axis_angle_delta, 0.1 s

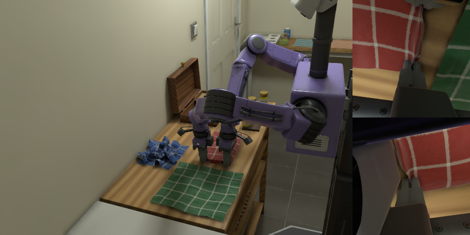R 359 106 814, 3 1 -100, -4 -100 -1, 3. L 463 106 813, -2 -7 -100, 5 100 -7, 3. Base. Camera 63 1287 1642, 36 -82 -45, -93 -37 -7

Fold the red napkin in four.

right position: 0.0 -0.1 -0.3; rotation: -0.40 0.89 0.22 0.3; gripper: 0.0
left position: 0.0 -0.3 -0.3; rotation: -0.97 0.22 -0.02 0.3; gripper: 0.4
base: 0.0 0.0 0.0
